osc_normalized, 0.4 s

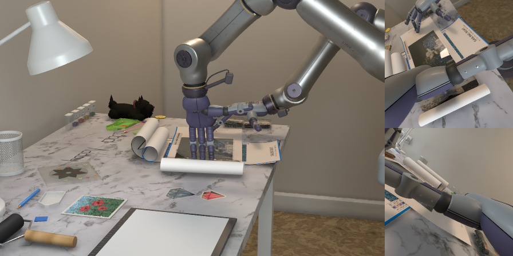R 641 167 726, 33 29 -90, 68 58 44, 98, tips 134 1 35, 28 115 137, 5 116 139, -21 151 116. L 439 475 793, -42 33 -84, -56 64 53, 82, tips 134 0 35, 28 -115 137, 5 -83 138, -18 -116 134. Camera -645 1591 1284, 69 -68 -26, -70 -71 0

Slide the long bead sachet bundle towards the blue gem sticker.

[0.000, 0.000, 0.000, 0.000, 0.000, 0.000, -0.79, 0.000, 0.000, 0.000, 0.000, 0.000, 0.000, 0.000, 0.010, -0.016, 0.000, 0.000, 0.000, -0.112, 0.116, 0.001, -0.004, 0.009, 0.022, -0.55, 0.000, 0.000, 0.000, 0.000, 0.000, 0.000, 0.000, 0.000, 0.000, 0.000, 0.000, 0.000]
